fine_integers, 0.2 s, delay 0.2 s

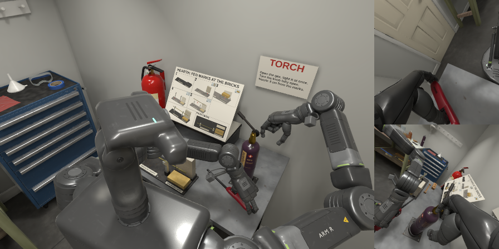R 515 -217 324, -7 12 -99, 19 97 11, 29, tips 15 16 124, 15 77 125, 6 44 74, -10 40 66, -21 39 59. L 376 -175 85, 25 0 -97, 52 84 13, 88, tips 15 4 125, 24 -99 126, 6 -99 125, -10 -41 59, -22 -41 54. Base. Camera -171 -218 867, 71 37 -61, 44 -90 -2
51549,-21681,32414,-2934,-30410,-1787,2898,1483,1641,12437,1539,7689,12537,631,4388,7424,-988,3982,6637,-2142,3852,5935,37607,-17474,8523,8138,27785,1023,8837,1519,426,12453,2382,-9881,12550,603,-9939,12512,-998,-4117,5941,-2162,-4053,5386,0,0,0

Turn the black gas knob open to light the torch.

57413,-16291,32783,-2690,-29877,3032,2921,1481,1621,12437,1534,7706,12539,632,4397,7424,-992,3973,6637,-2124,3857,5892,37869,-16122,10931,10906,24128,1950,7350,1514,-233,12534,2306,-9550,12602,638,-9600,12531,-1049,-4160,5900,-2148,-4046,5338,-9,19,0
